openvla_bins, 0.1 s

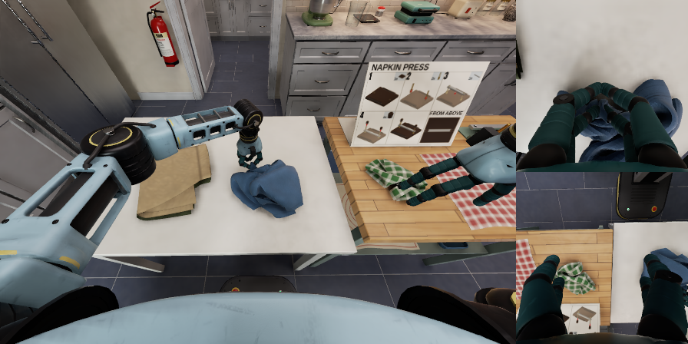R 371 41 348, 0 58 81, -100 0 0, 112, tips 19 -66 131, 19 66 131, -19 66 131, -19 -66 131. L -30 -39 671, 0 55 84, 94 -28 19, 0, tips 19 4 131, 19 -6 132, -19 -9 130, -19 4 131. Base. Head 0 54. Camera 601, 0 -58 -81

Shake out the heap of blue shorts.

128 128 128 128 128 128 255 128 128 128 128 128 128 128 128 128 128 128 128 128 121 118 130 129 130 0 128 128 128 128 128 128 128 128 128 128 128 128 128 128 128 128 128
